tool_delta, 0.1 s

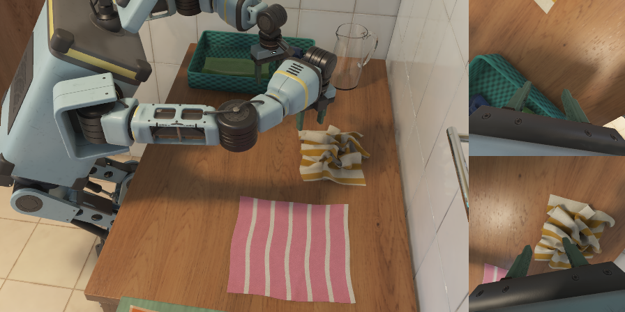R 224 902 1068, -1 100 0, 90 1 43, 61. L 111 896 1291, -1 100 0, -90 -1 -44, 61. Base. Camera 1021, 0 70 72, 100 0 0

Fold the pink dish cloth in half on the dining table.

R502501500500499500500 L499499500500500500500 B497494482
